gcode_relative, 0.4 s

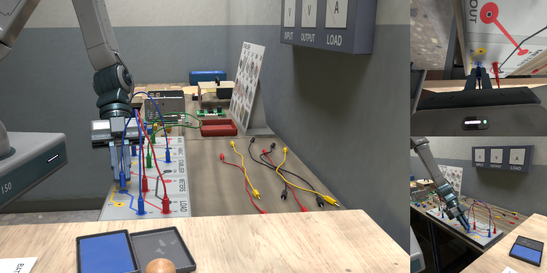R 414 -37 57, 25 -59 -77, 92 39 0, 11. Base. Camera 695 -800 354, -13 96 -26, 99 14 -1

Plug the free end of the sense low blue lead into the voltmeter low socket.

G91 G1 X-0.1 Y-0.3 Z-9.7 A0.0 B0.0 C0.0 S7.1
